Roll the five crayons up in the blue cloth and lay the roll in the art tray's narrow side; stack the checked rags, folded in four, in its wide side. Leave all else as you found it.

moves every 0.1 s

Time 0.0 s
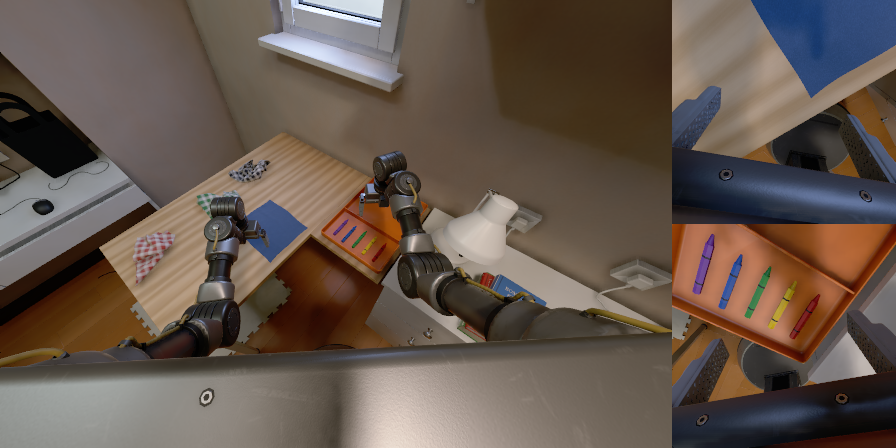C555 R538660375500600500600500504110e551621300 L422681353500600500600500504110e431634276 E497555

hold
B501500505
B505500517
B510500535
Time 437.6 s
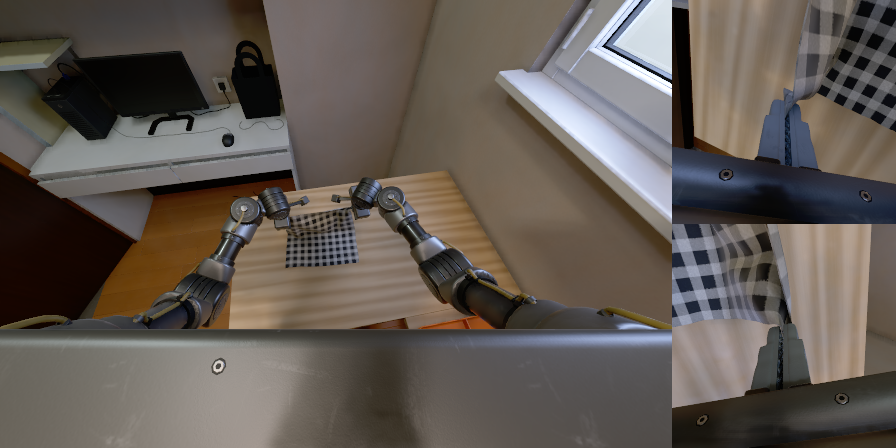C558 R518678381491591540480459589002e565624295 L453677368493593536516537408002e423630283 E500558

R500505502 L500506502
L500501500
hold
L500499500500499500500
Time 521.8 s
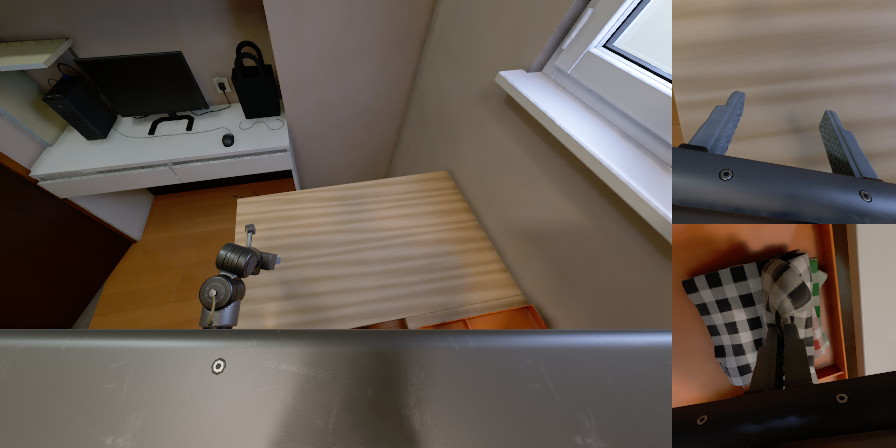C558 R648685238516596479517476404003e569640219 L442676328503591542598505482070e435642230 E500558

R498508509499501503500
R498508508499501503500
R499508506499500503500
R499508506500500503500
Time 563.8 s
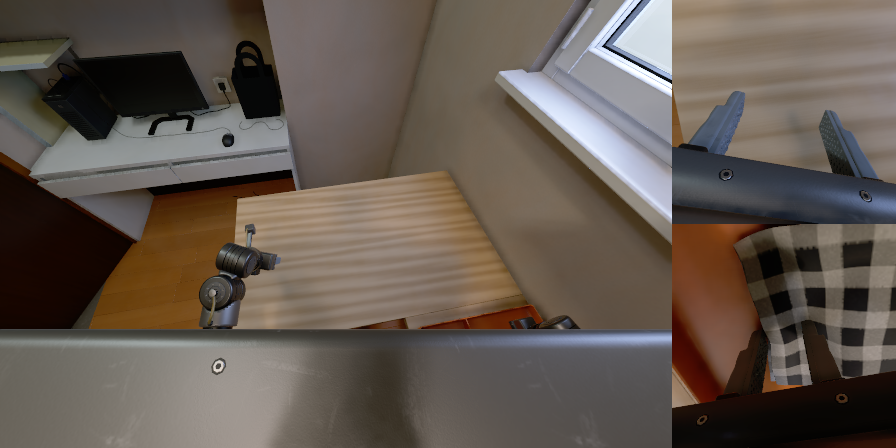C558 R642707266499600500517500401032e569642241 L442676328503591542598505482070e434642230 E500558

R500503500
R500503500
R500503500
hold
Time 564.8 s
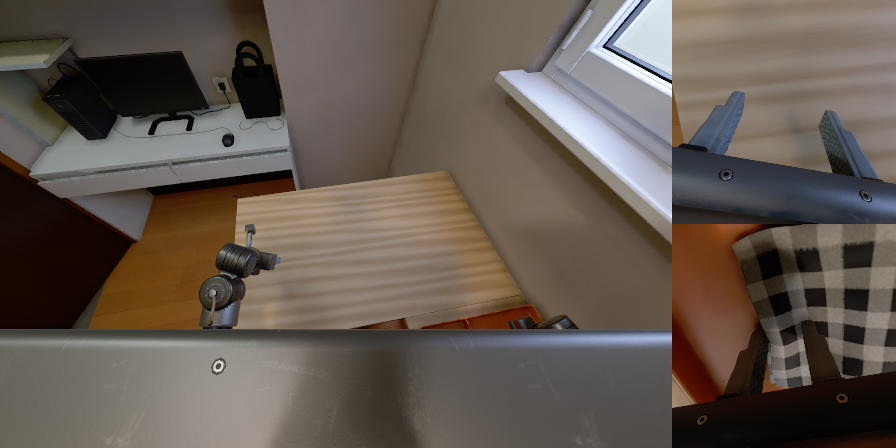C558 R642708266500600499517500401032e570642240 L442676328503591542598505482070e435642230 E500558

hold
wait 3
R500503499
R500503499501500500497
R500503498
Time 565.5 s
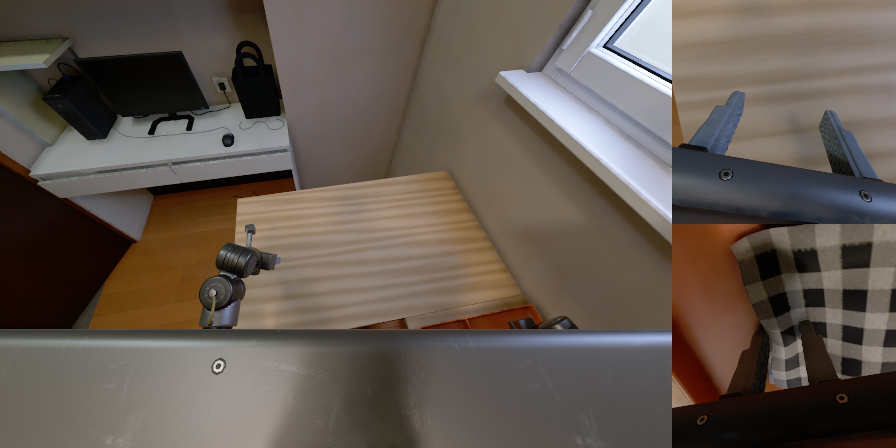C558 R642708266500600500517500401029e570642240 L442676328503591542598505482070e435642230 E500558

R500503498500500500496
R500503497
R500503498500500501497
hold
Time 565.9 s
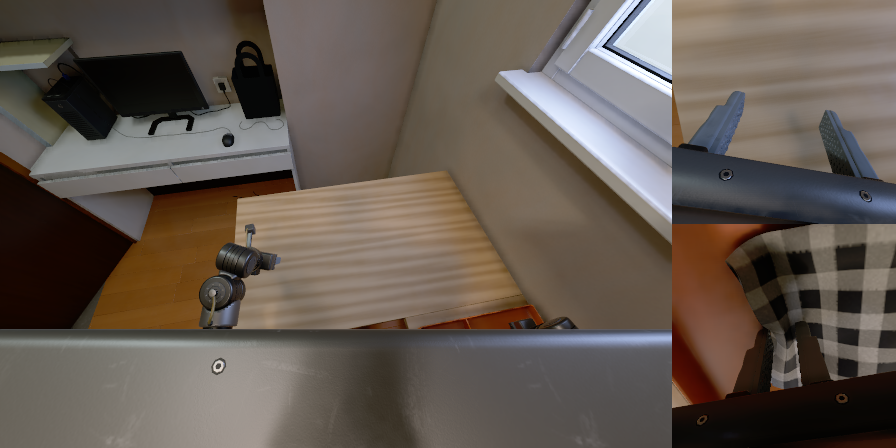C558 R642708265500600500517500401022e570642240 L442676328503591542598505482070e435642230 E500558

hold
hold
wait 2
R500503499499500500500
R499503499498500500496
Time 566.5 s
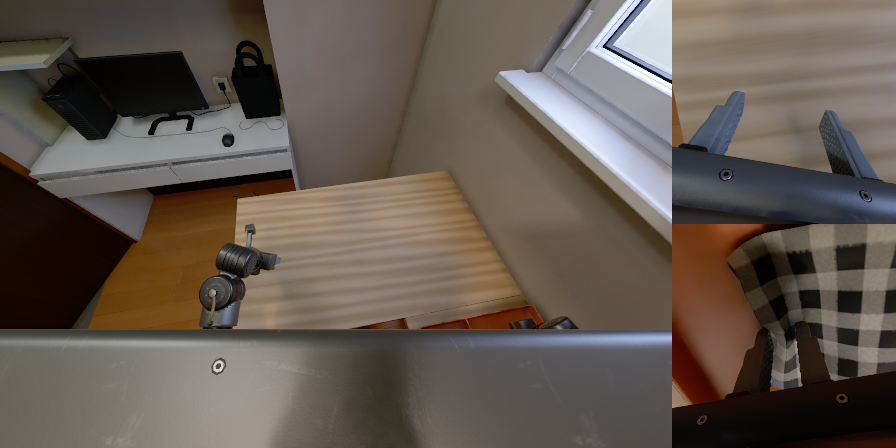C558 R642708265500600499517499401022e570642240 L442676328503591542598505482070e435642230 E500558

R500503498498500500500
hold
R500502498499500500496
R500502498
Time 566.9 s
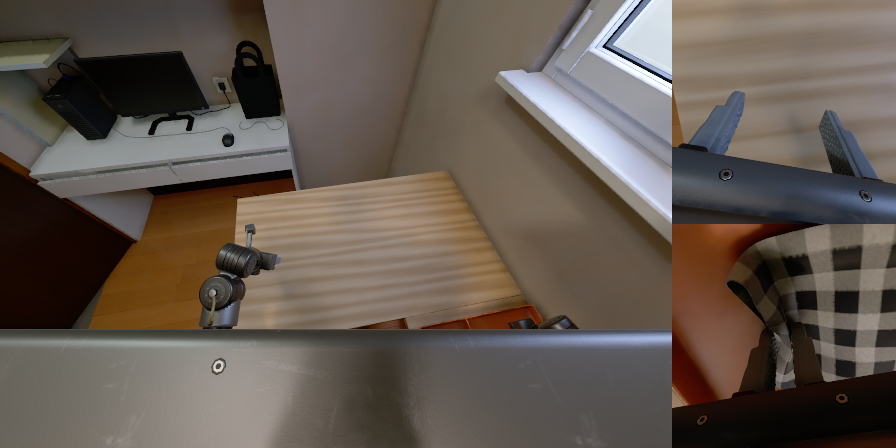C558 R642708265500600497517497401015e571642238 L442676328503591542598505482070e435642230 E500558

R500502497500500500496
R500502497500500500500
R500502497500500500497
R500502496
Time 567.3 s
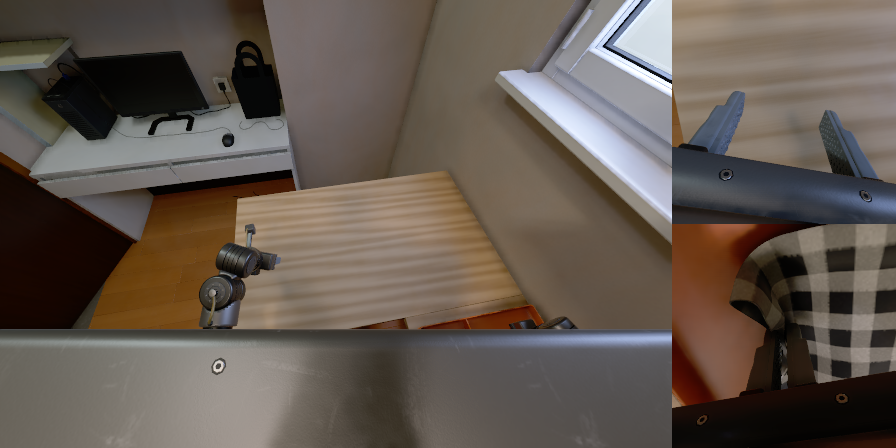C558 R642708264500600497517497401007e571642238 L442676328503591542598505482070e435642230 E500558

R500502497499500500497
hold
R500502498499500500504
hold
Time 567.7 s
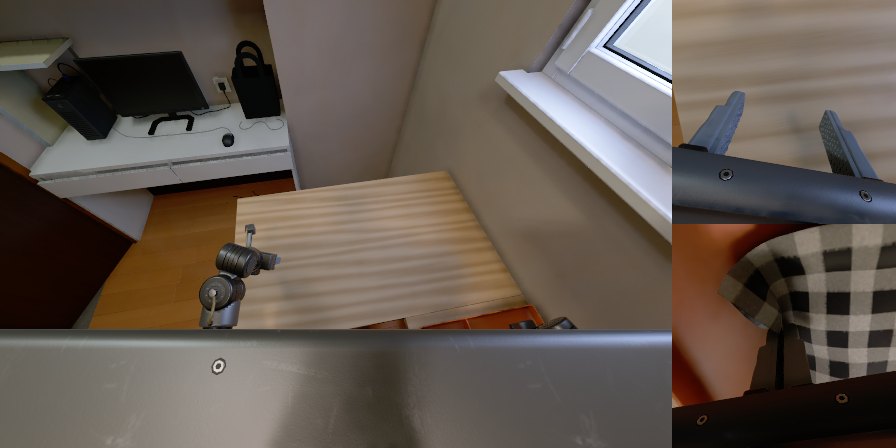C558 R642708263500600496517496401003e571642237 L442676328503591542598505482070e435642230 E500558

R500502498500500500497
R500502498500500500497
hold
hold
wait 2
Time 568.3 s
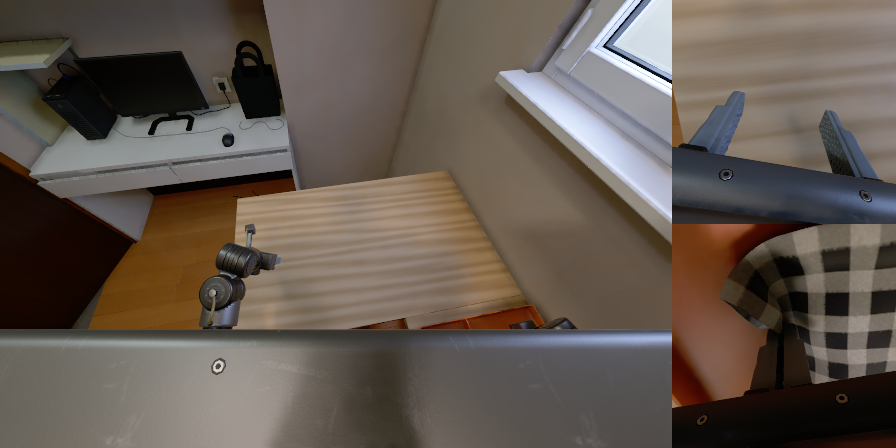C558 R642708263501600497517497401003e570642237 L442676328503591542598505482070e435642230 E500558

R500502499500499501506
hold
hold
hold
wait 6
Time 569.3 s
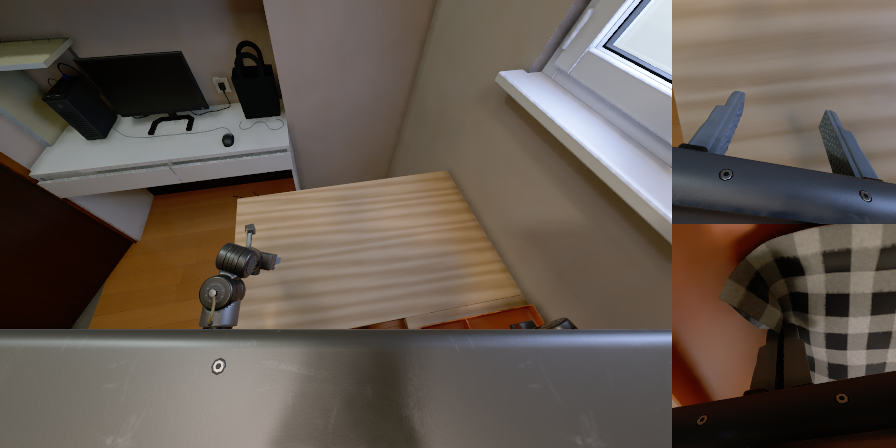C558 R642708263500600497517497402003e571642238 L442676328503591542598505482070e435642230 E500558

R500499499498500500500
R500495499497500499500
R501491499497500499500
R501489498497500499500
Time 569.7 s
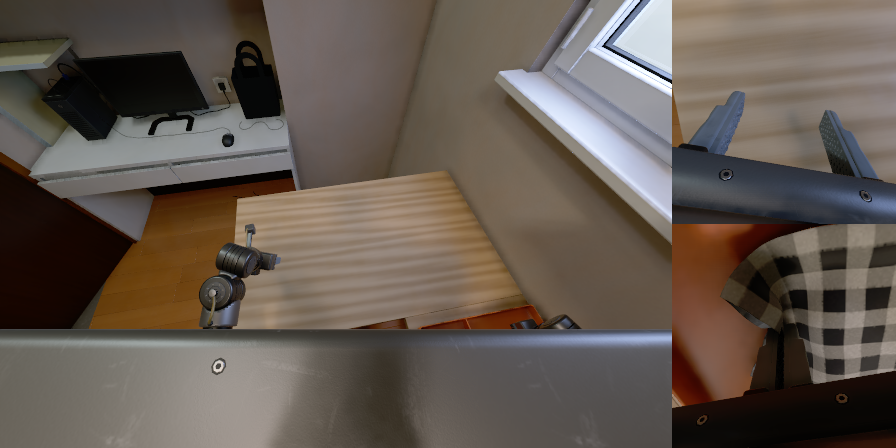C558 R642706263501600494517494402003e571642235 L442676328503591542598505482070e434642230 E500558

R500488498496500499500
R500488497495500499500
R500488495495500499500
R501488494496499499500
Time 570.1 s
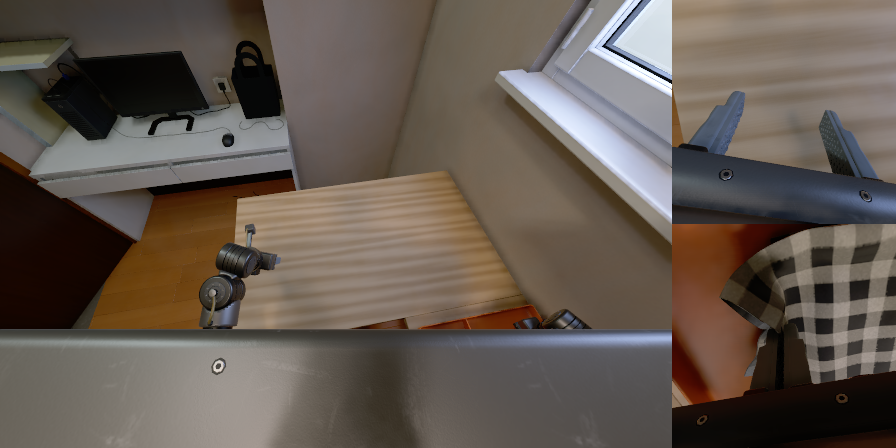C558 R642701261502599487517487402003e573642231 L442676328503591542598505482070e435642230 E500558

R501488493496499499500
R500489493496499499500
R500492494496500500500
R500495496497500500500
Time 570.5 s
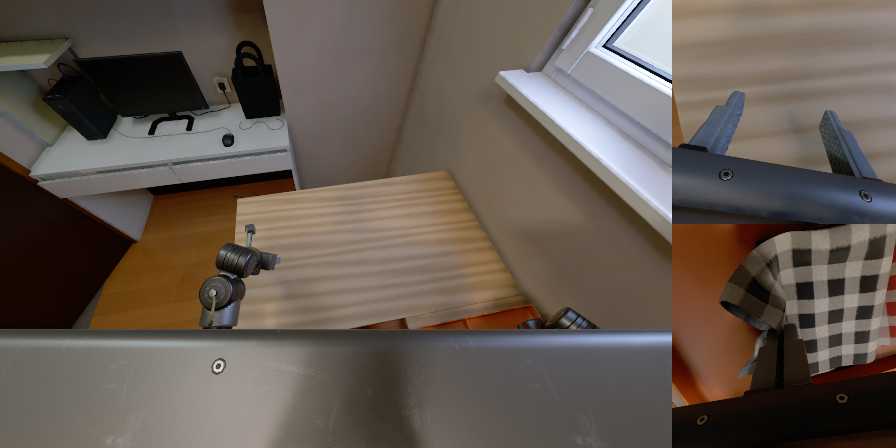C558 R643697259504598482518481403003e575641227 L442676328503591542598505482070e435642230 E500558

R501498498498500500500
hold
R500500500
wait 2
R500495498499500498500
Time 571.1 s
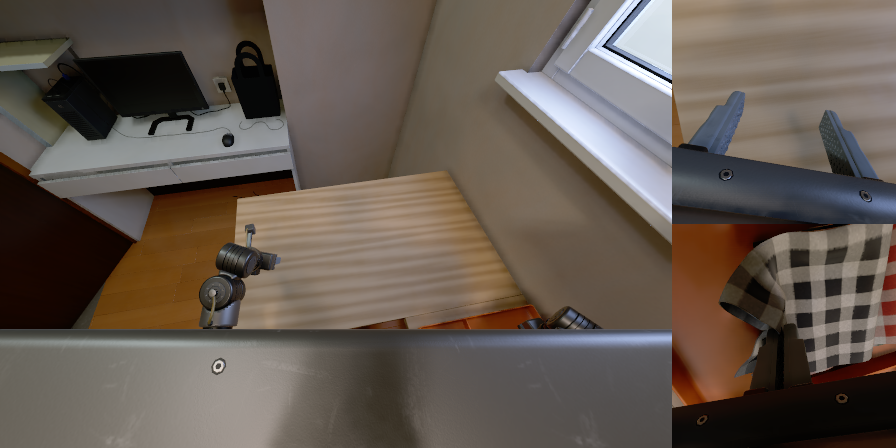C558 R643696258504598480518480404003e576641226 L442676328503591542598505482070e435642230 E500558

R501490496499500496500
R502484493498499494500
R502480490498499494500
R502477488498499494500
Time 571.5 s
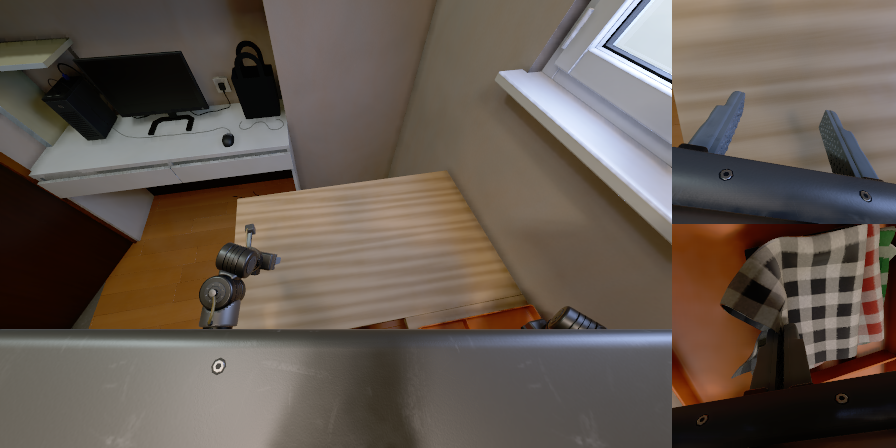C558 R643690256511597478517476404003e576639219 L442676328503591542598505482070e434642230 E500558

R502478488499499494500
R502481488499499494500
R502484487500500494500
R503486486501500494500e491497485
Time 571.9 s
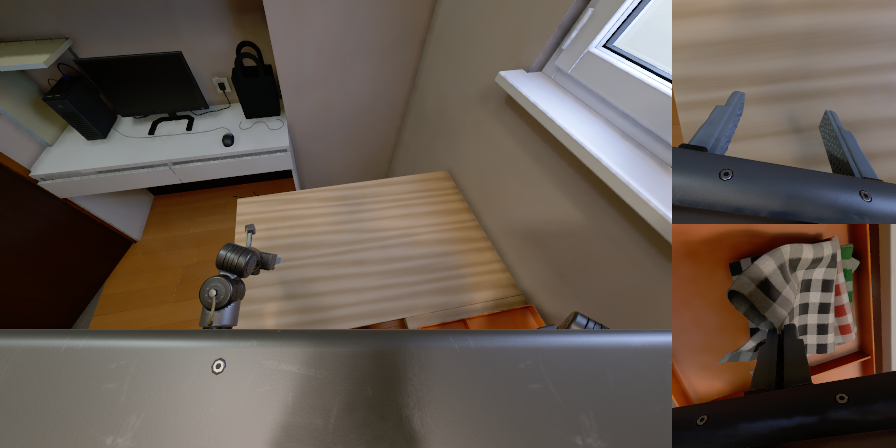C558 R644682251519595477516474405003e575638212 L442676328503591542598505482070e434642230 E500558

R503486485502499493500e488497486
R503488484502499494500e488496485
R503489483501499494500e489495485
R503491483502499495500e487497490
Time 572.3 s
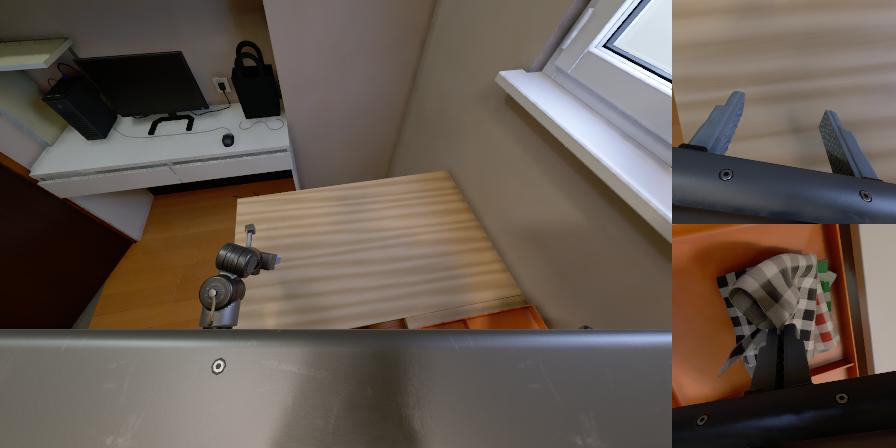C558 R645678245527594480515475404003e570636207 L442676328503591542598505482070e435642230 E500558

R504492483502499497500
R504493481502500498500
R504493482502500498500
R504495482502500497500
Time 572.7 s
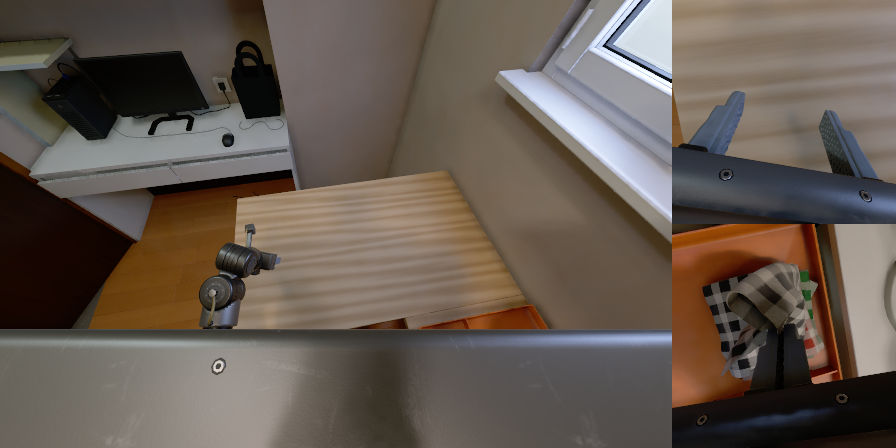C558 R647674238531593483515477404003e563637208 L442675328503591542598505482070e435642230 E500558

R504496482502499498500
R504498482
R502501483
R503502484500501501500
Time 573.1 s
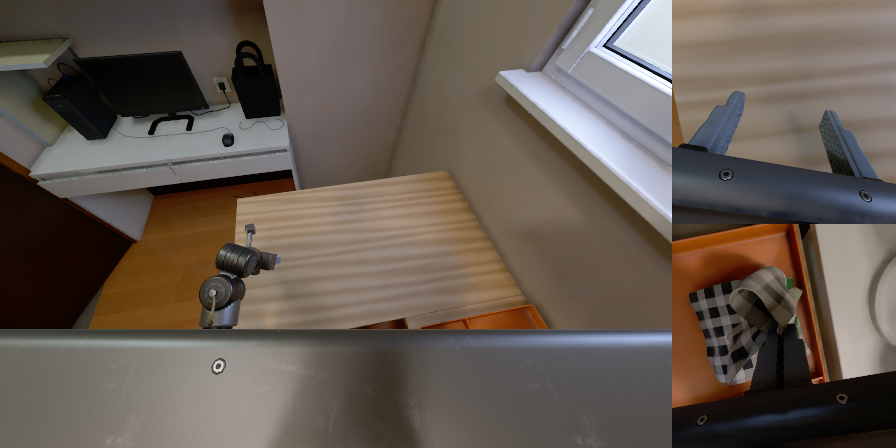C558 R648673230533593486516479403003e558639214 L442675328503591542598505482070e435642230 E500558

R503503484
R503502486500500502500
R503503486500500502500
R503504486501500502500
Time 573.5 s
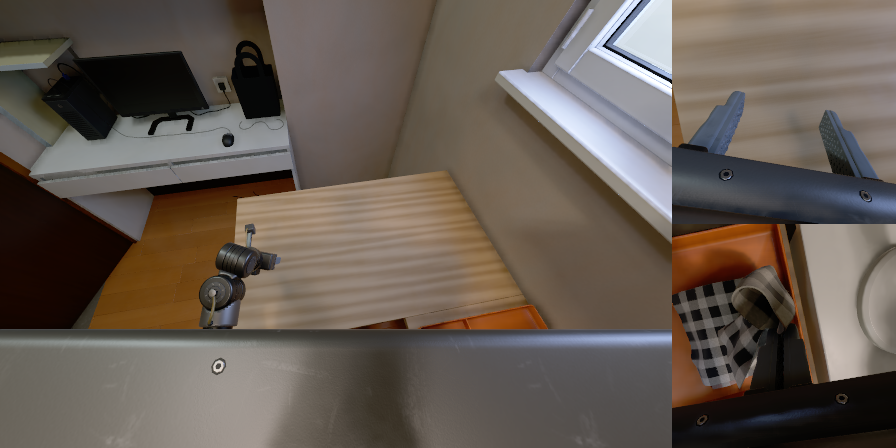C558 R649674224531594486516481403003e557640222 L442675328503591542598505482070e435642230 E500558

R503505486501500503500
R503505486500500503500
R503506487500500504500
R502505489500500503500
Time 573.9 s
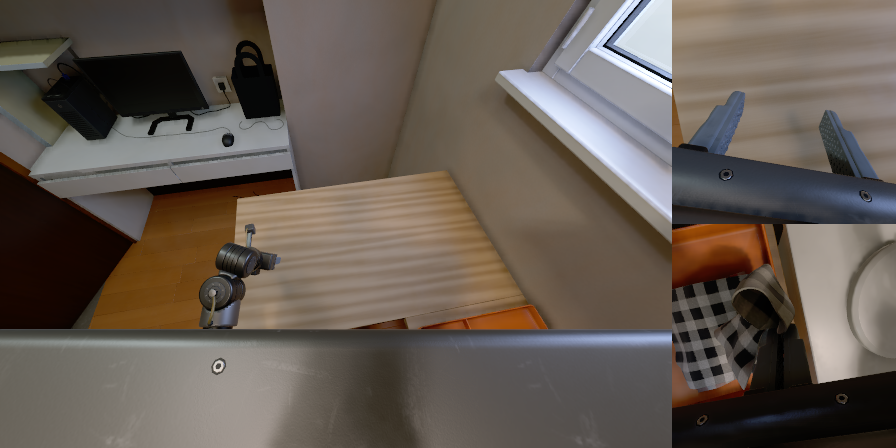C558 R651677218527596487517482403003e560641228 L442675328503591542598505482070e435642230 E500558

R501503493501501503500
hold
R500501499
hold
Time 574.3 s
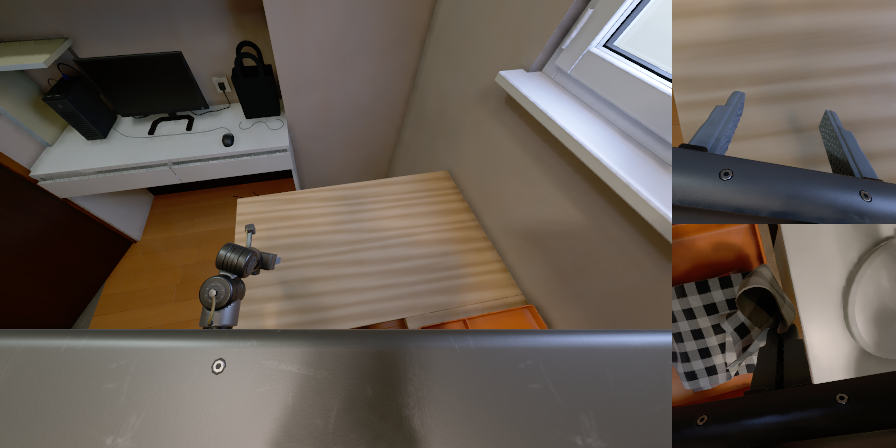C558 R651678217524596488516484403003e562642230 L442675328503591542598505482070e435642230 E500558

hold
hold
hold
hold
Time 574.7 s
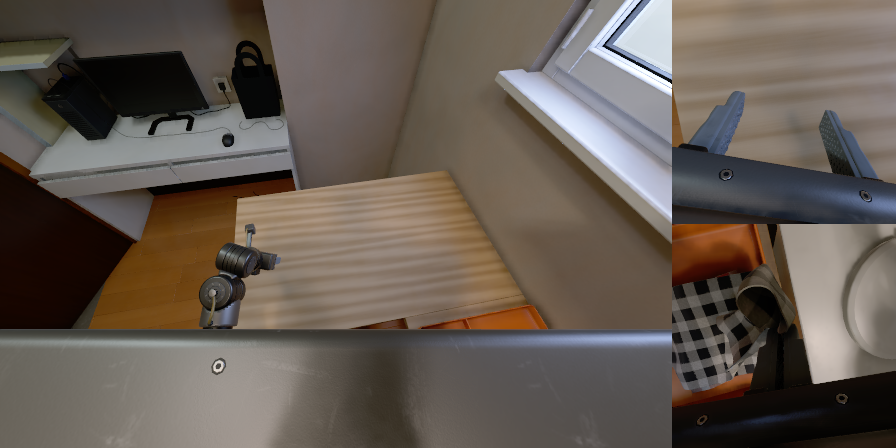C558 R651678217524596488516484403003e562642230 L442675328503591542598505482070e435642230 E500558

hold
hold
hold
hold
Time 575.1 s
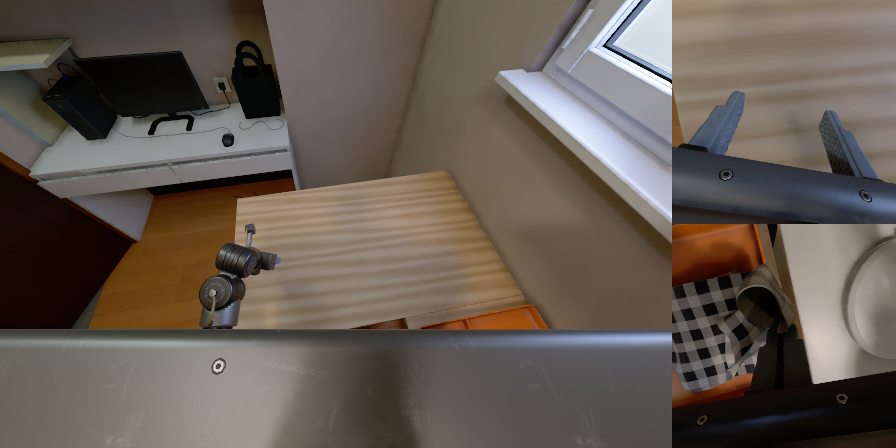C558 R651678217524596488516484403003e562642230 L442675328503591542598505482070e435642230 E500558

hold
hold
R500500498499498501500
R500501495499495501500
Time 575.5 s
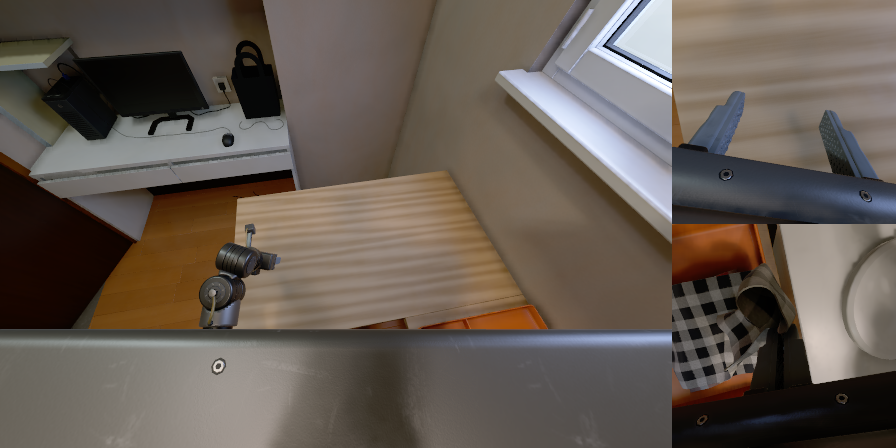C558 R651678216523596488518483403003e562642229 L442675328503591542598505482070e435642230 E500558

R501502490499494502500
R502503488499494503500
R502503487498493503500
R501505488498493503500
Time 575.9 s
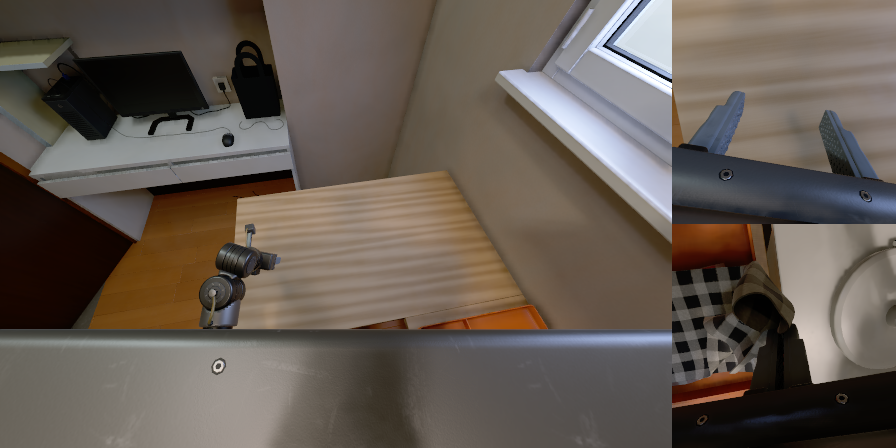C558 R651679212521597488527483405003e565642232 L442675328503591542598505482070e435642230 E500558

R501505489499494502500
R501506490499495502500
R501507491499494503500
R502508491499494503500
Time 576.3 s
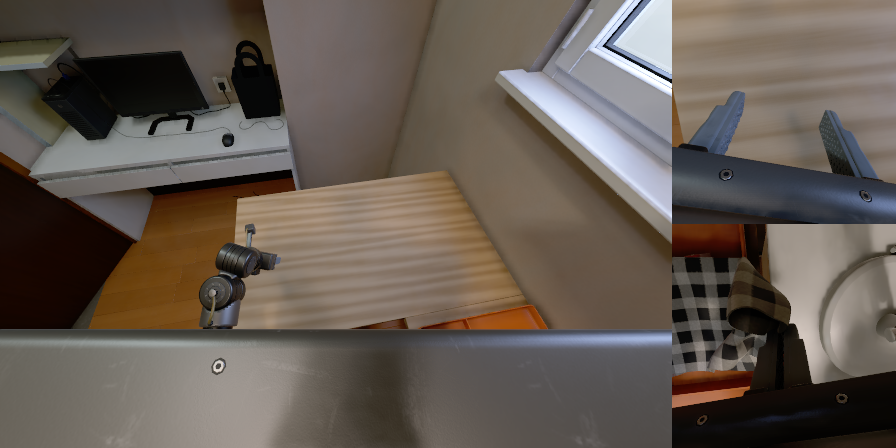C558 R652682208519598488535482408003e567642232 L442675328503591542598505482070e435642230 E500558

R502508491500495503500
R501508492500496502500
R501506494500496502500
R500504496499496502500
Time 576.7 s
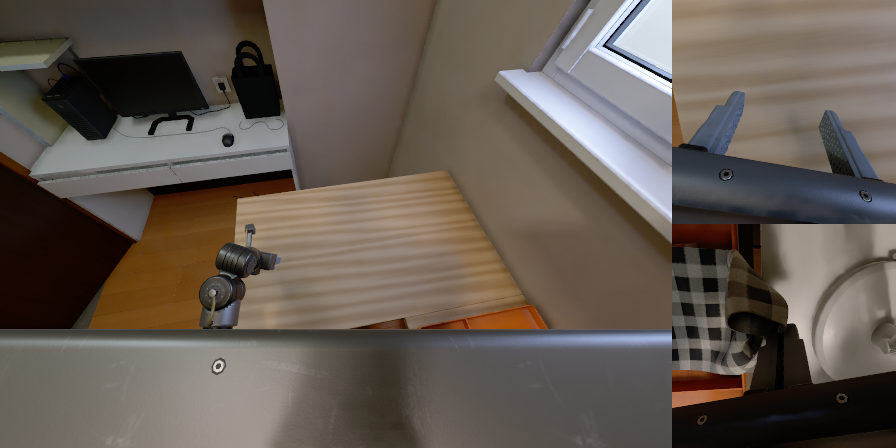C558 R652685205516598490542484411003e570642233 L442675328503591542598505482070e435642230 E500558

hold
hold
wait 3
R498501500
R496501500500501499500
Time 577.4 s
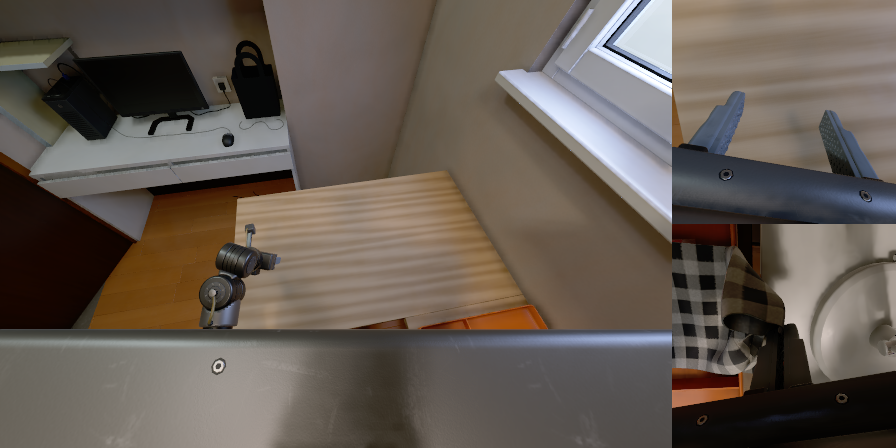C558 R652685204515598489544483412003e570642232 L442675328503591542598505482070e435642230 E500558

R493501499
R491502499500502499500
R491502499
R493501500500502499500
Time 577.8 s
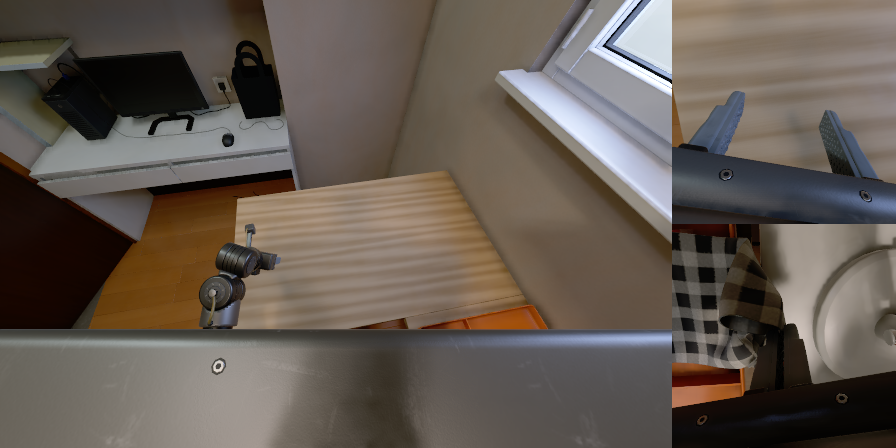C558 R649686204516598489542483411003e567642234 L442675328503591542598505482070e435642230 E500558

R495499504500502499500
R497496508500503498500
R498493511500504498500
R497492514500504498500
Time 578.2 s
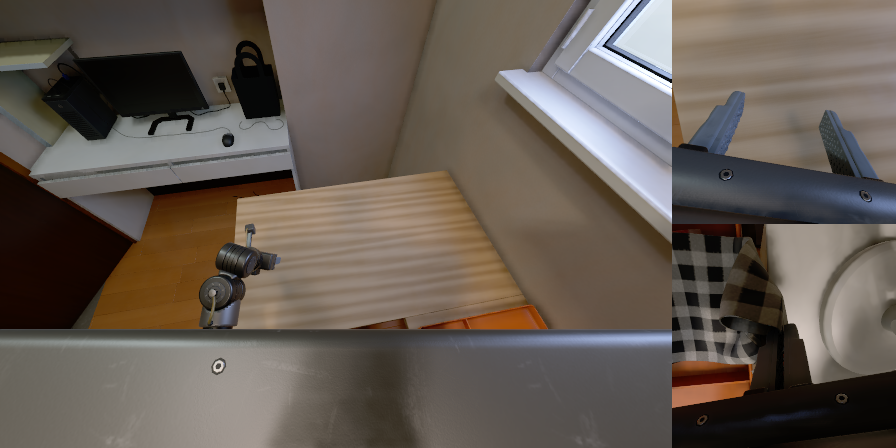C558 R648685207518598488537482409003e563642233 L442675328503591542598505482070e435642230 E500558

R497492513500503498500
R498494510501502498500
hold
R500499502
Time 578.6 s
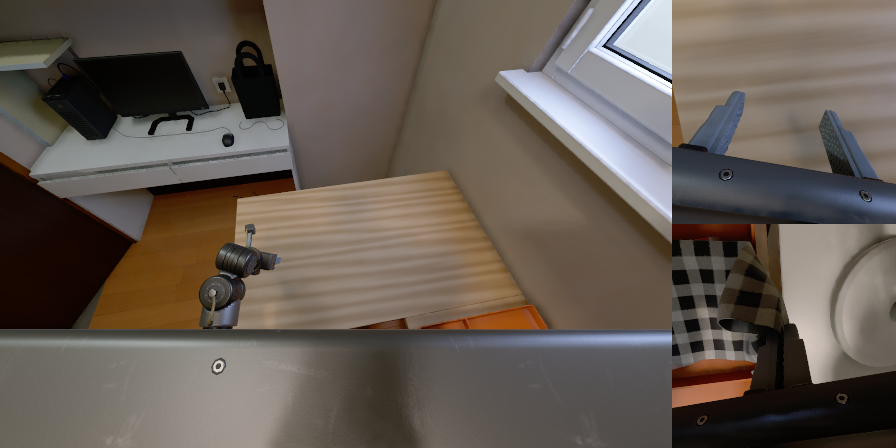C558 R647682211520597488534482408003e561642233 L442675328503591542598505482070e435642230 E500558

hold
hold
hold
hold
R499497506500502498500
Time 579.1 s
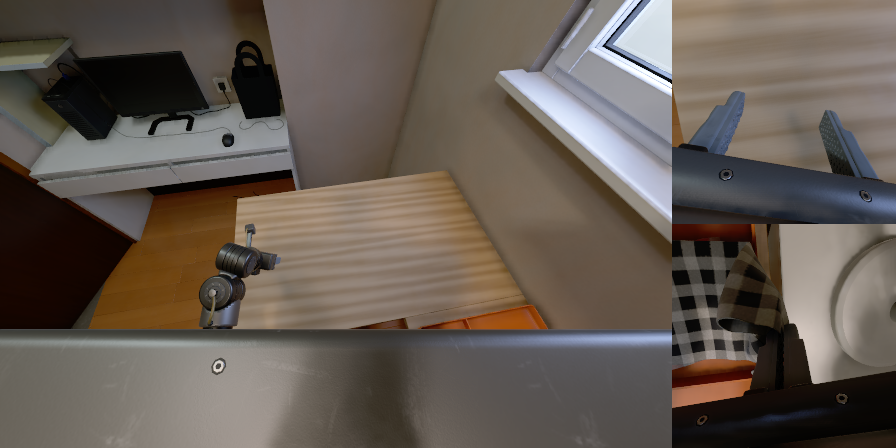C558 R647682211520597488534482408003e561642233 L442675328503591542598505482070e435642230 E500558

R498494512500504496500
R497492518499504494500
R497491521499504494500
R496492522500504495500
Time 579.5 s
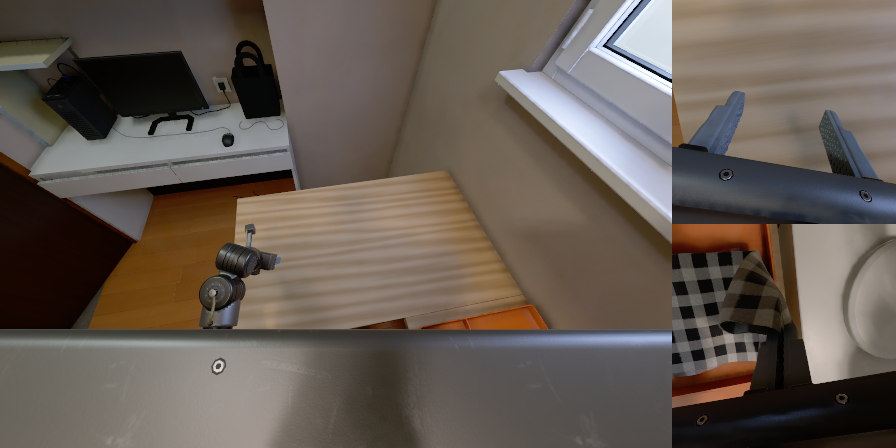C558 R646679217526595485527478406003e555641226 L442675328503591542598505482070e435642230 E500558

R496494520500504496500
R497496520500504497500
R497497520500503498500
R497499521500503500500
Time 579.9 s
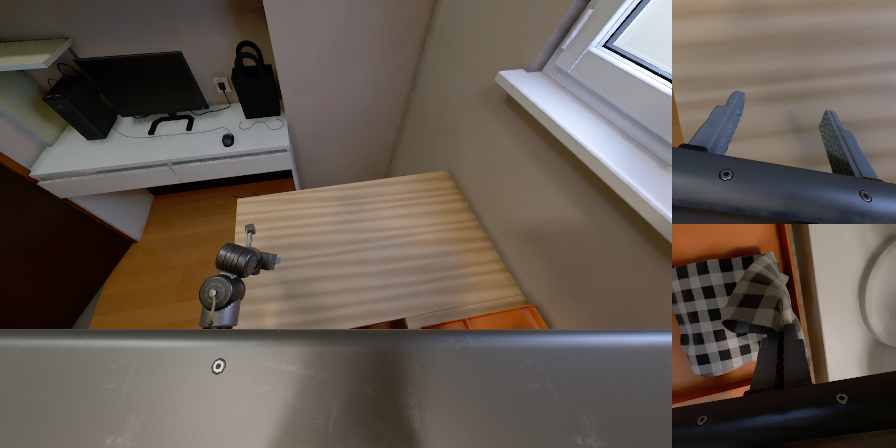C558 R644677226529594483520477405003e554638214 L442675328503591542598505482070e435642230 E500558

R496501522499503501500
R496503521498503501500
R496504520498503502500
R497505517499502503500
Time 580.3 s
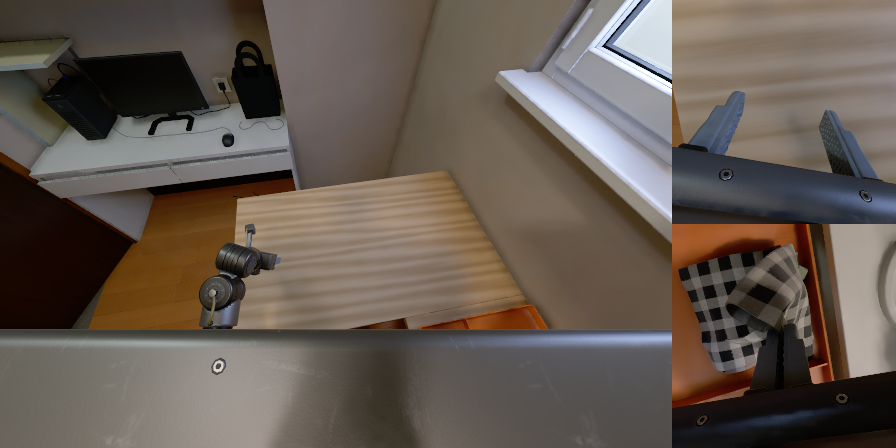C558 R643678235527594479517474405003e562635204 L442675328503591542598505482070e435642230 E500558

R497506515499501504500
R497507513499501503500
R497507511498502503500
R498508510499502504500
